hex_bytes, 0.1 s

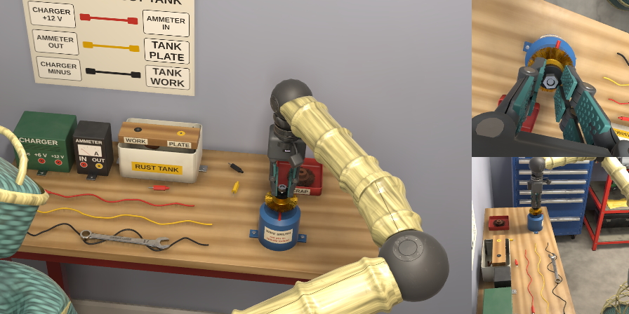R 142 1161 1338, -1 100 0, -100 -1 8, 24. Camera 2111, 2 63 78, 100 -3 0

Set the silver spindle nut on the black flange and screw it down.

8067FF8037FC8046F3C9C
